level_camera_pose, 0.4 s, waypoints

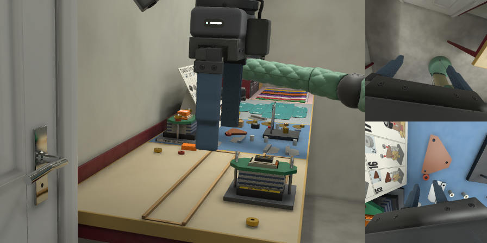R 206 345 1869, 0 100 0, 99 0 10, 34. L 44 100 490, 0 100 0, 28 0 96, 110. Base. Camera 422, 1 19 98, 100 -4 0
R551586717500600500599500510034 L511525373500600500528500596110 B500500500

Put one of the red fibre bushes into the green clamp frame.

R551592718500600500599500486034
